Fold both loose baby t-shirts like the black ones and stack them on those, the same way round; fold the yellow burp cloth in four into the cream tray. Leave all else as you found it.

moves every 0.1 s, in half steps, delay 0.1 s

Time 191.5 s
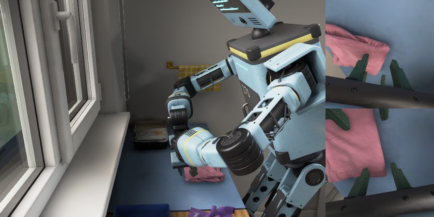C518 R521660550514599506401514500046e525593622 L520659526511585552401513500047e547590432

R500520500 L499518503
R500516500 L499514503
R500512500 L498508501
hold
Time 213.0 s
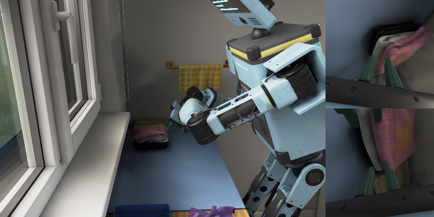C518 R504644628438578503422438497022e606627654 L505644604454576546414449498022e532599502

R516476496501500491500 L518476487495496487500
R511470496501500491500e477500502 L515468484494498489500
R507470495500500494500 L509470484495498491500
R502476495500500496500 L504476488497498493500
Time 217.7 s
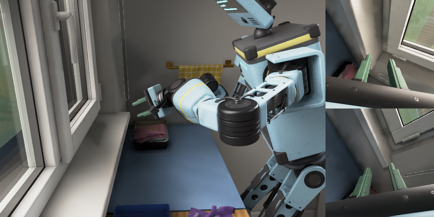C518 R499597578407535491464410523037e588636617 L471588525426542553464409522035e539565424

B491506439
R500500500 B490507433
B490507429
B489507425
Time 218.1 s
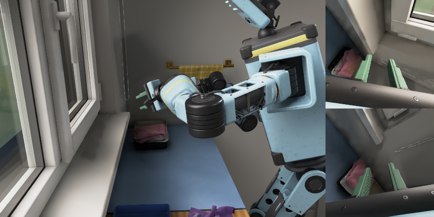C518 R512597597407535510469410530037e606636618 L474588550438542566469409529035e520565438

B489508422
B489508420
B488508420
B488508420
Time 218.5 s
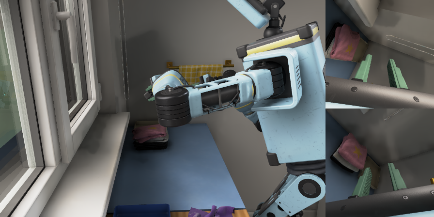C518 R532597616412535532477410536037e628636613 L484588580456542579477409536035e501565460

B489508421
B489508422
B489507425
B490507429
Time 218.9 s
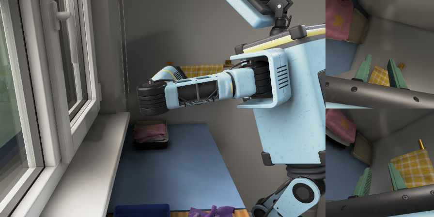C518 R555597630422535552487410541037e648636603 L500588606476542587487409540035e488565486

B491506434
B491506439
B492505445
B493505452
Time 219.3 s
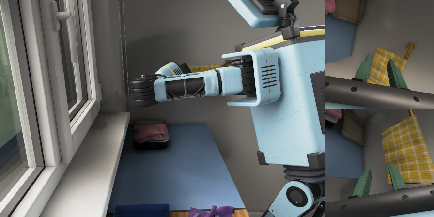C518 R576597636433535566495410542037e662636593 L517588623493542590494409542035e482565508

B494504459
B495503467
B496502475
B497501484
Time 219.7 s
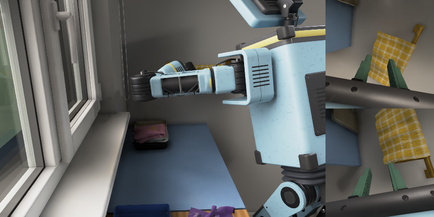C518 R588597638441535573499410543037e669636586 L528588632503542591499409542035e481565520

B499501492
hold
hold
hold
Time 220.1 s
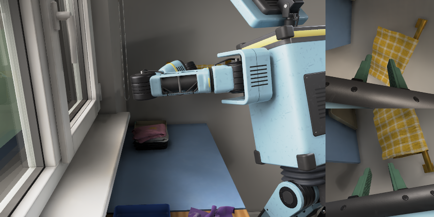C518 R589597638442535573500410543037e670636585 L529588633504542591499409542035e481565522

hold
R496490506504502500500 L498494507504502500500
R489480515510504498500 L496488517510504498500
R481470522515504499500 L494482528515506499500
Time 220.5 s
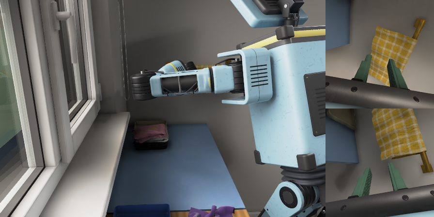C518 R588594640443532576500408539037e668635586 L529586634506539592500408539035e481566521

R476464528519506499500 L492476535518510497500
R476460533521508498500 L491474538520510497500
R476458533523508498500 L491474538523510498500
R475458531523508498500 L492474540523510498500e509532512
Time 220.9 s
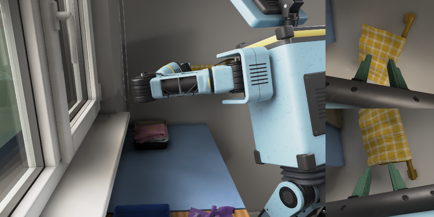C518 R583586646448521583501403525037e662632592 L527581642513525596501403525035e482569523

R475458531521508498497 L491476538521508498500e511540513
R475458531521506498500 L491474538520508497500e513538517
R477460530521506498500 L490476536520510497500e513536518
R481468524516506498500 L492480529516508498500
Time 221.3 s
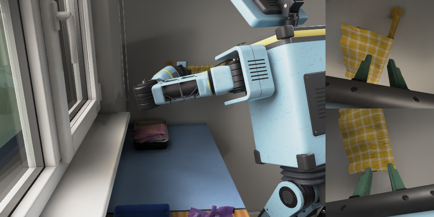C518 R577577653453508588500400509034e656628598 L525576651520509597500400510035e484577527

R487476518513504499500 L494486519513504499500
R493486509 L498490511508502499500
hold
R499500498500500500500
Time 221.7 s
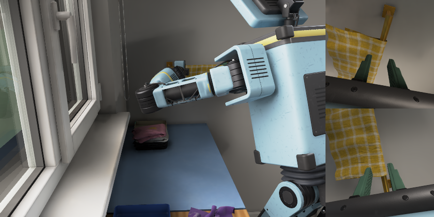C518 R575574656454503589500400503034e655626600 L524574654523503597500400503035e485579528

hold
R500500500
R499500509 L500500506
R498500516 L499498515e505506513
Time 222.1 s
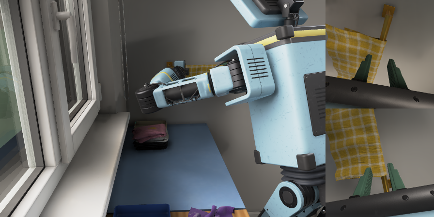C518 R575573656454503589500400503034e654626600 L524574654522503597500400503035e485579529

R496502523 L499498526e509508522
R494502530 L499500530e510506526
R496500534 L499498532e513504527
R498502533 L498500533e513506527
